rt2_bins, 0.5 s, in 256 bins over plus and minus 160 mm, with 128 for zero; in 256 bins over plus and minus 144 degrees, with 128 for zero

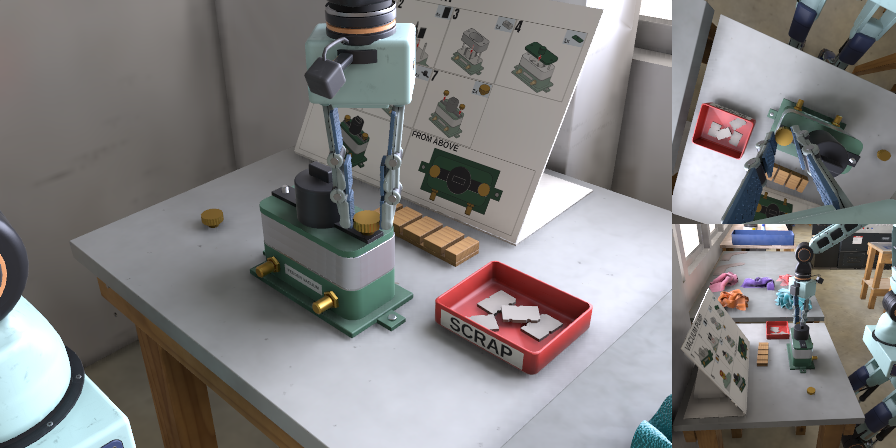R 409 -65 136, 0 0 -100, -61 79 0, 28. Camera -55 -538 513, 57 64 -51, 73 -68 -5

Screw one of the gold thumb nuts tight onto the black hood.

0 128 128 128 128 128 153 175
